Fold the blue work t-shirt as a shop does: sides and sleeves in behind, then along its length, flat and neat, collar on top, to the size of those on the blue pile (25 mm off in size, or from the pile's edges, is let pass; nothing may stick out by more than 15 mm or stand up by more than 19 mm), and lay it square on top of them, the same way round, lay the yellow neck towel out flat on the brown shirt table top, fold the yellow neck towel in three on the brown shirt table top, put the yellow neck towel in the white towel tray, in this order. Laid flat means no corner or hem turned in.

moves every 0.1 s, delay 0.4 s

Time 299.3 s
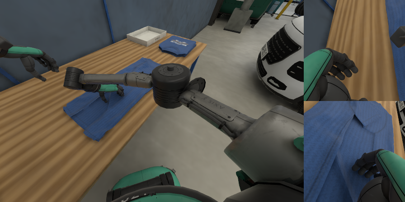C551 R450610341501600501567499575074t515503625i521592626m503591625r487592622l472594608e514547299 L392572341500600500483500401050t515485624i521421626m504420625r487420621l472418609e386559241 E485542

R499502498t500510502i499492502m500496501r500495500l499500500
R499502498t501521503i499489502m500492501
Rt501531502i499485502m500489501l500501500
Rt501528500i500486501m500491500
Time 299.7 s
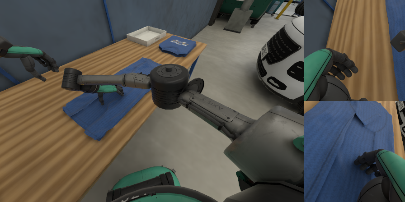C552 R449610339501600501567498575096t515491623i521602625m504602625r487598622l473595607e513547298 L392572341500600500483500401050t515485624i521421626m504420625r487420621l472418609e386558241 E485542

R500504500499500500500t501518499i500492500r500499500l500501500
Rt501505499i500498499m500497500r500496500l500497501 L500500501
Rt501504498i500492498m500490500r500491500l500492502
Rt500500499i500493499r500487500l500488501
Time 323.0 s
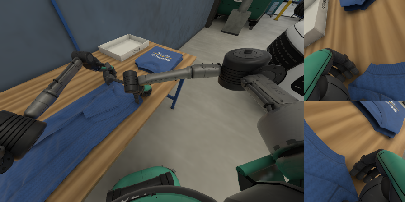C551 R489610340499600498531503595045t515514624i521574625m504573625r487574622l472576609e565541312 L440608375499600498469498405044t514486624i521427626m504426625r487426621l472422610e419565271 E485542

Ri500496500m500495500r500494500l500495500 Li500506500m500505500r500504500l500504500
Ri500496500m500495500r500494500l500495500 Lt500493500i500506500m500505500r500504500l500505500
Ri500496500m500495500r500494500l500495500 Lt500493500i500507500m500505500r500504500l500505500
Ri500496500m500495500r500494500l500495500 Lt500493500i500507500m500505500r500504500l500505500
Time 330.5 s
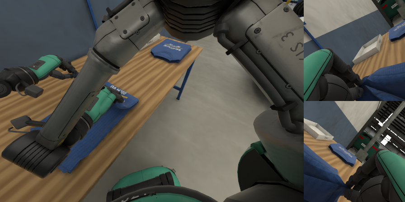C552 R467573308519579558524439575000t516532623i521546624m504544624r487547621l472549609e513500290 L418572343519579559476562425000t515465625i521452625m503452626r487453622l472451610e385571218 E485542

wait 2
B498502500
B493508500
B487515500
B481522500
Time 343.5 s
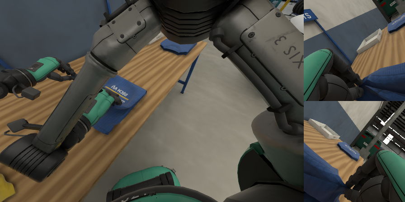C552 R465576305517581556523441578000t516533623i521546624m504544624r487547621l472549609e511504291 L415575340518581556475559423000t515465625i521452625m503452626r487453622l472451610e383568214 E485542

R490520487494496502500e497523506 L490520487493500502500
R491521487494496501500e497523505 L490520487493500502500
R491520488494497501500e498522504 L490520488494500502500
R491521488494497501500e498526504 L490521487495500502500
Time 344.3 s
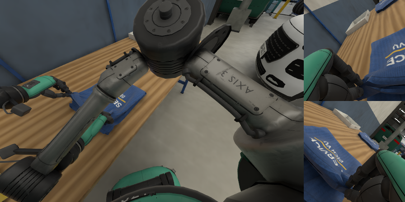C551 R456593293508590542517457589000t516533623i521546624m504544624r487547621l472549609e508523295 L406592328513590540472543414000t515465625i521452625m503452626r487453622l472451610e380561205 E485542

R495514492496498501500e502519501 L495513492495500502500
R497510494497499501500e502514501 L497510495497500501500
R499505497498499500500
L499501499
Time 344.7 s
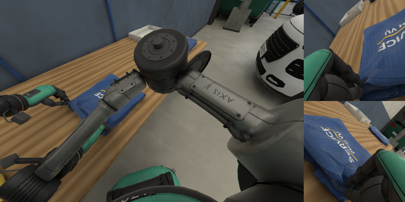C552 R452601288506594534515465593000t516533623i521547624m504544624r487547621l472549609e507533295 L403600323511594533471535411000t515465625i521452625m503452626r487453622l472451610e380558202 E485542

hold
hold
hold
hold
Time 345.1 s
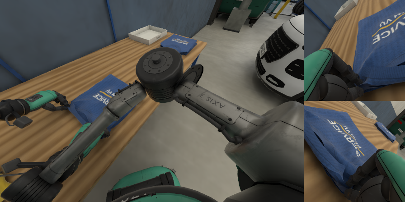C552 R451605286505595531513469594000t516533623i521547624m504544624r487547621l472549609e508537296 L401604321510595530471531410000t515465625i521452625m503452626r487453622l472451610e380558202 E485542

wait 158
R499503500497500501500t503534483i497482490m501495496r500503501l500502500 L500503500497500501500t505461480i497520490m502510494r500497501l500498500
R498505499494500501500t501516494i499500498m500510500r500509501l498510501e507510505 L500505499494500502500t503481492i500498499m501495498r500492500l498488501
R498505499493500501500t499493501i500521502m499523502r499525501l499521501e509513506 L500505498493500502500t501507499i500480501m500482501r498472502l499476501
R498504498493499501500t498483502i500527501m498526503r499526500l500523500e509513505 L500505497493500502500t500518500i500475501m499471501r499471501l500475500
R497503496493499501500t499477502i499525499m498521500r500520499e508511504 L499504496493500502500t500524501i499478499m499477499r501480499
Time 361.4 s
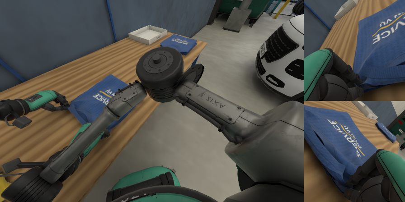C552 R451605286504595531513469594000t516533623i521547624m504544624r487547621l472549609e508537296 L401604321510595529471531409000t515465625i521452625m503452626r487453622l472451610e380559203 E485542

R497502495493499501500t499486501i499520498m499514500r501509499l501509499e507511503 L498503494493500503500t499516501i499480498m500487498l502492499
R496502495493499501500t500496500i500508499m500508499l501506499e506511502 L498501492493500503500t500505500i499486497m500498498l501496499
R495501494493499501500i500500501m500504500e505510501 L498500491494500502500m500501500
R494500493494499501500i500496501m500501500e503510500 L498500490494500502500
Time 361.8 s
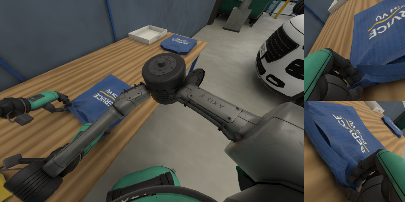C552 R450607285503598521513479597028t515525624i521568626m504567626r486571622l471571610e511543298 L401606319507598520470521407028t515474624i521432626m504429627r486426623l471427611e380559205 E485542

R494500492495498501500i500496501e501511499 L498500489495500502500t500499500i500499501
R494500492495498501500i500497500m500499501e501511498 L497500489496501501500i500502501m500502500
R494500492495498501500e500510497 L497500489495501501500i500504502
R493499492496498501500i500498500e500509497 L497500489495500502500i501506501
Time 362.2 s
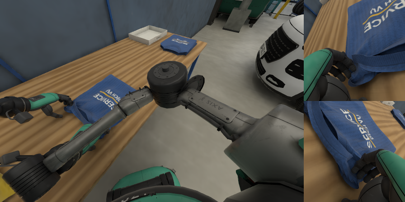C552 R448608282502599510512490599047t515517624i521579625m504577625r487577622l472578609e513547298 L400607316503599510470511405049t515483624i520416623m504422625r488423621l472421609e379557205 E485542

R494500492496498500500e499510496 L498500489496500502500i501506501
R494499492497499500500e498509495 L497500489497500501500i501506501m501501500
R494499492499499500500i500501500e496508494 L497499489
R494499491500498500500 L497498489
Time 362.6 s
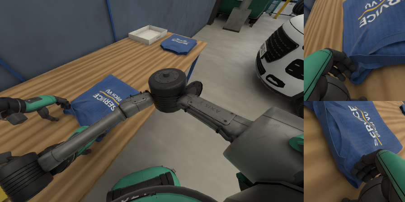C552 R445608278500600503509497600044t515517625i521576625m504576626r488577622l472579609e513551297 L399607311501600503469503405047t515483624i520417624m504424625r488423621l472421609e378553204 E485542

R495498492 L497497490
R495495494500499501500 L498495492m499499500
R496494496 L499494494
R498496498500499500500 L499496496
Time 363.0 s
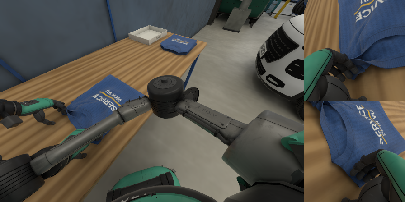C552 R442608275501600500507500600044t515517625i521576626m504576626r488577622l472579609e512555295 L397607306500600500469500405044t515483624i521424626m505424625r488423621l472421609e376546201 E485542

hold
hold
hold
hold
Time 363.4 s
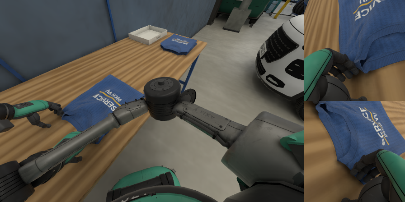C552 R440606272500600500505500600044t515517625i521576626m504576626r488577622l472579609e510554294 L396605303499600500469500405044t515483624i521424626m504424625r488423621l472421609e375537199 E485542

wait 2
R501494499 L500495503499500500500
R501487499 L500492507498500500500
R500482500500501500500e498489502 L501492509497500501500
R502480502500502500500e498482504 L502494511496500502500
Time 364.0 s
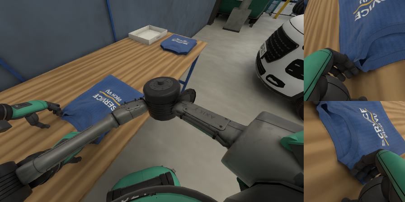C552 R440606272500600500505500600044t515517625i521576626m504576626r488577622l472579609e510554294 L396605302500600500469500405044t515483624i521424626m504424625r488423621l472421609e375537199 E485542

R508480509500504500500e504477510 L504496512496500502500
R515482517500505500500e511477514 L506500511497500501500
R520484524500506500500e518481517 L506502509497500501500
R521486526500506500500e521485516 L506502507497500501500
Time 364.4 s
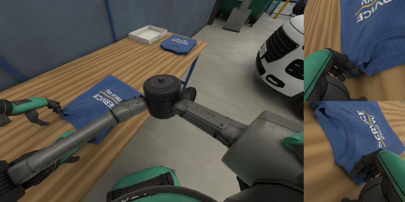C552 R440601272500600500506500600044t515517625i521576626m504576626r488577622l472579609e509549295 L396602305499600496469496405044t515483624i521424626m504424625r488423621l472421609e377549203 E485542

R521490526500506500500e523490515 L504504504
R519492525500505499500e522492513 L502504502
R517494523500504499500e520488511 L501506500
R514495521500503500500e517483509 L500506500
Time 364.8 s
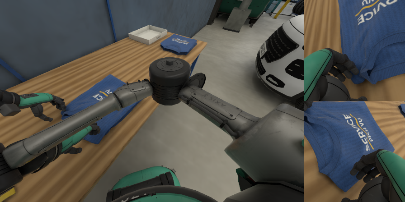C552 R447593280499600500513500599044t515517625i521576626m504576626r488577622l472579609e516541301 L398602309497600491469491405044t515483624i521424626m504424625r488423621l472421609e379557209 E485542

R511497517500503500500e514484507 L500505500
R508499512e509488504 L500504500
R504499506
R502499502
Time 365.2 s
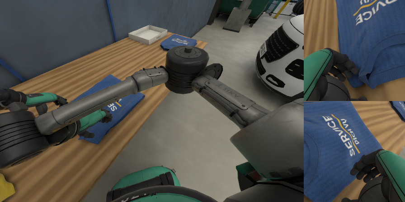C552 R455590291500600500520500598044t515517625i521576626m504576626r488577622l472579609e525535306 L399604310497599490469490405044t515483624i521424626m504424625r488423621l472421609e379559210 E485542

hold
L500500500
hold
hold
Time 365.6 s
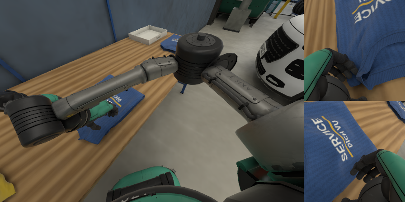C552 R458590295500600500522500597044t515517625i521576626m504576626r488577622l472579609e528532308 L399606310497600490469490405044t515483624i521424626m504424625r488423621l472421609e379559210 E485542

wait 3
L500503500
L500505500
L501504500i500499500
hold
L500502499
L500502499
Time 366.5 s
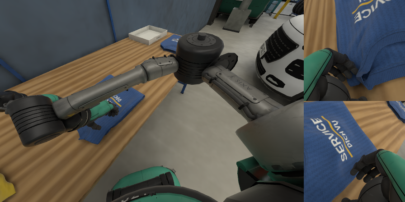C552 R458590295500600500522500597044t515517625i521576626m504576626r488577622l472579609e528532308 L399607310497600491469490405044t515483624i521424626m504424625r488423621l472421609e379560210 E485542

Lm501499501
hold
Li500498500
hold
hold
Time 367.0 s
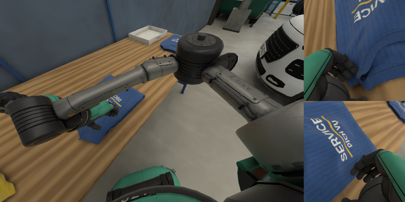C552 R458590295500600500522500597044t515517625i521576626m504576626r488577622l472579609e528532308 L399607311497600491469491405044t515483624i521424625m504424625r488423621l472421609e379560210 E485542

Lm500499500
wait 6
Li500498500m499499500
hold
hold
hold
Lm500499501
hold
Lm501499501
hold
hold
hold
Lm500499500
hold
Li500498501
hold
hold
hold
hold
hold
L498502501
L497502501
L496502502
L495502502i500498500
L495502502
L495502502
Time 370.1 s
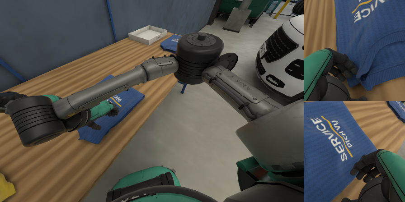C551 R458590295500600500522500597044t515517625i521576626m504576626r488577622l472579609e528532308 L399607311497600491469491405044t515483624i521424626m504423625r488423621l472421609e379560210 E485542

L495502502
L496502501i499498499
L496502501m499500500
L495502502i499499500
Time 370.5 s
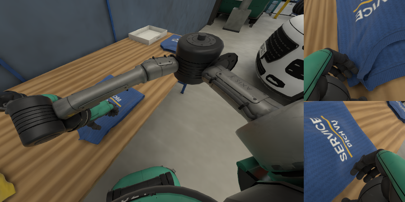C552 R458590295500600500522500597044t515517625i521576626m504576626r488577622l472579609e528532308 L397607312497600491469491405045t515483624i521423626m504423625r488423621l472421609e379560211 E485542

Lm500501500
Lm500501500
hold
hold
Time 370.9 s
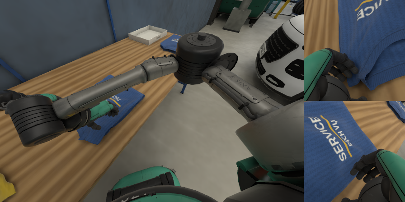C552 R458590295500600500522500597044t515517625i521576626m504576626r488577622l472579609e528532308 L395607312497600491469491405045t515483624i521423625m504423625r488423621l472421609e380561211 E485542

hold
Li500500501
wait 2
Li500500499
R500500501t500498500i500502500m500503500r500503500l500503500 L499501499t500503500i500497499m500498500r500497500l500498500
R501500503500501500500t500494500i500506500m500506500r500506500l500506500e502496501 L499494499t500506500i500492499m500493500r500494500l500495500
R503500507e503491501 L500486500i500492500m500492500
R506500511500502500500t500496500e507486502 L501480502l500496500
R507499514e509482502 L503478504502500500500i500499500m500499500
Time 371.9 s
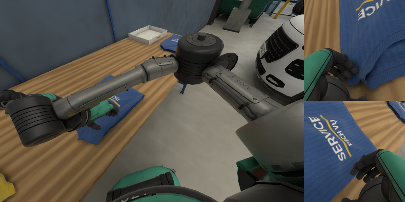C552 R458590295500600500522500597045t515517624i521577626m504577626r487577622l472579609e528532308 L395607313497600491469491405045t515483624i521423625m504423625r488423621l472421609e380561211 E485542

R508499516500502500500e510482502 L510478514504500499500i500502500m500501500
R508498518500502500500e510488502 L517481525504500498500
R508498520500502500500 L522486534505500498500m500501500
R508498521500502500500 L525489538505500499500
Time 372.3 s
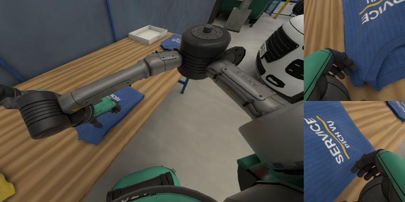C552 R460590299500600500524500597056t515511625i521582626m504582626r487582622l472584609e531527308 L395600313497600492469491405058t515488624i521416625m504416625r488418621l472415609e379559212 E485542

R508500520 L525490536
R508500520500501500500 L523491533502500500500
R509500520 L523493532
R508500520500501500500 L523494532
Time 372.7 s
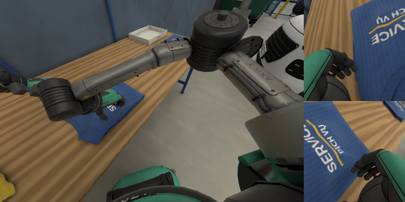C552 R463589308500600500527500596056t515511625i521582626m504582626r487582622l472584609e536523309 L404593327500600498469498405056t515489624i521418625m504417625r488417621l472415609e383565225 E485542

R508500520500502500500 L523495532
R508500519 L523496531
R508500518 L522497529
R507500516501501500500 L520497526
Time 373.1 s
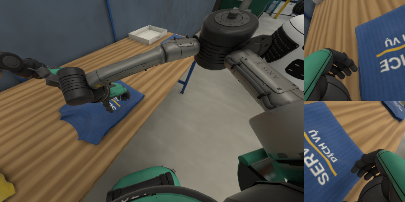C552 R467589316500600500529500596056t515511625i521582626m504582626r487582622l472584609e541523311 L414590341500600500469500405056t515489624i521418625m504417625r488417621l472415609e390567240 E485542

R506501513 L516498520
R504501509 L511499514
L506500508
hold
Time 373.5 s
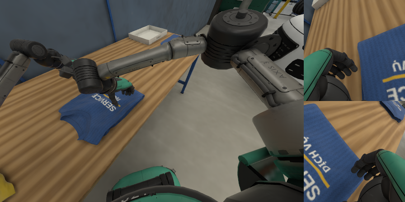C552 R470590324500600500530500595056t515511625i521582626m504582626r487582622l472584609e545523311 L423589353500600499469499405056t515489624i521418625m504417625r488417621l472415609e398566253 E485542

hold
hold
hold
hold
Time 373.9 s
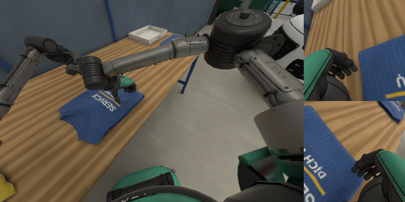C552 R471590327500600500531500595056t515511625i521582626m504582626r487582622l472584609e546523311 L426589358500600500469500405056t515489624i521418625m504417625r488417621l472415609e401566257 E485542

hold
R500499499
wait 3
B502497500
B509489500
B518479501
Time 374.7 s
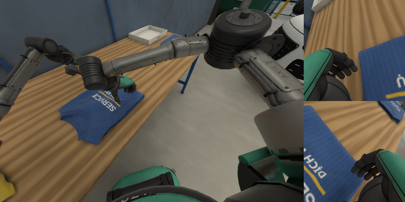C552 R471590326500600500531500595056t515511625i521582626m504582626r487582622l472584609e546523312 L426589358500600500469500405056t515489624i521418625m504417625r488417621l472415609e401566257 E485542

B525470501
B527465500
B526467500
B521474501
R498498497500500500500 B513484501
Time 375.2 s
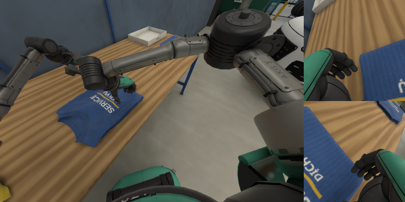C551 R471590327501600501531499595056t515511625i521582626m504582626r487582622l472584609e548523315 L426588358500600501469501405056t515489624i521418625m504417625r488417621l472415609e403566260 E485542

hold
hold
hold
hold
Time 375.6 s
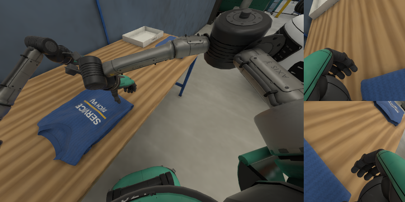C552 R471590326500600500531500595056t515511625i521582626m504582626r487582622l472584609e546523311 L426589357500600500469499405056t515489624i521418625m504417625r488417621l472415609e400566256 E485542

hold
R502504503499500501500t500503500i500499500m500498500r500498500l500498500 L503504503499500501500t500498500i500502500m500502500r500502500l500501500 B500500500
R503507503498500501500t500504500l500497500 L504507503498500501500t500496500m500501500r500503500l500503500
R504512504496500501500t501512499i500495500m500496499r500498500 L506511504496500501500t501486499i500507500m500504500
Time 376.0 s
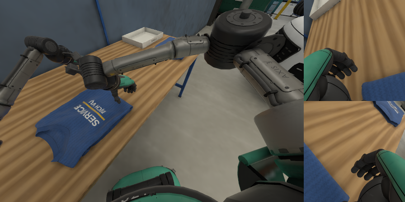C551 R471590327500600500531500595056t515511625i521582626m504582626r487582622l472584609e547523312 L426589358500600500469500405056t515489624i521418625m504417625r488417621l472415609e401566258 E485542

R505516505495500502500t500502500i500499500m500498500 L507515505495500502500t500497500i500502500m500501500
R506520506494501502500t500498500i500499500m500499500 L507519506494500502500t500489499i500507500m500505500
R504522505494501502500 L505521504494500502500t499506500i500498500m500501500
R501521502496500501500 L502520502
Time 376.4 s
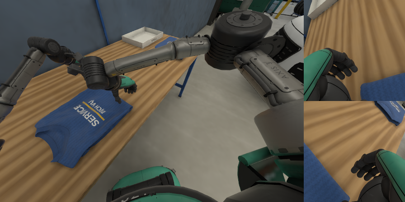C552 R472592327499600498531502595052t515514625i521581626m504581626r488581622l472582609e548525312 L427591359499600498469498405052t515486624i521419625m504419625r488420621l472417609e403566259 E485542

R500518500t500499500 L500518500m500498500
R500514499 L499515499
R500510500 L500511499
R500506500 L501506500
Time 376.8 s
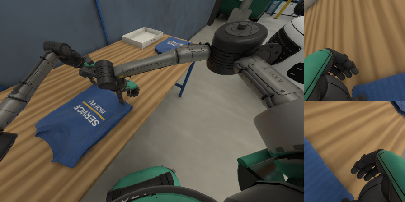C552 R473601329497599489532511594050t515515624i521580626m504579626r488580622l472582609e550530312 L429599360497599489469489406042t515480624i521423625m504422625r488420621l472418609e407566262 E485542

hold
hold
hold
hold
